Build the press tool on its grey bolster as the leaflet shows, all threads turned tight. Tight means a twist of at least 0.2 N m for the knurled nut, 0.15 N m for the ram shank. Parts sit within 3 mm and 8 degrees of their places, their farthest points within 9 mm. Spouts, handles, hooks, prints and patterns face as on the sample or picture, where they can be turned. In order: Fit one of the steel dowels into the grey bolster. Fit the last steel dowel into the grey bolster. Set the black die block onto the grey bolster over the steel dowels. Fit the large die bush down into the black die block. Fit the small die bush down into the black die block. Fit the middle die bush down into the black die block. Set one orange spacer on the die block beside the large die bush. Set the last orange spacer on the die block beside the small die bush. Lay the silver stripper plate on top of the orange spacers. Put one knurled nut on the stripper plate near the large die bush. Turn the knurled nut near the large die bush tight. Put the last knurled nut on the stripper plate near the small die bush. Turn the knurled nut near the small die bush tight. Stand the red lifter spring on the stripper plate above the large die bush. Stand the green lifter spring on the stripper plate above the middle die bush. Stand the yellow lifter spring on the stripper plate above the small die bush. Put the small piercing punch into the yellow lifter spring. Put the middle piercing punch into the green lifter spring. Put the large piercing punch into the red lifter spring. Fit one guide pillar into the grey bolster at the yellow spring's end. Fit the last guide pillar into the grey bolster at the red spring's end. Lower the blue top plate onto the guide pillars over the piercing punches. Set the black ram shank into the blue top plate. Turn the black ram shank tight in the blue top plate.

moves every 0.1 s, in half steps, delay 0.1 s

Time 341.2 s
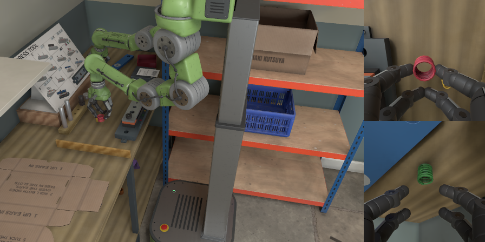C539 R381736681475583551410500456040t518472647i518528646m482529647r482471647e463667612 L419727546500600501402500519025t518520646i518479646m482495646r482507646e482671498

L589466541501488497500
L589466541501490497500
L586478538501490497500
L574500533501490497500
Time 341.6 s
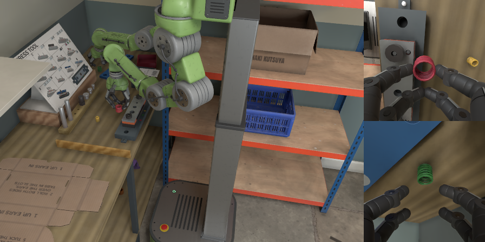C539 R381737680475583551410500456040t518472647i518528646m482529647r482471647e463667612 L436721554500600501401500512025t518520646i518479646m482495646r482507646e487670497

L551520522
L524532508502498499500
R501498497 L505526502
L502512499
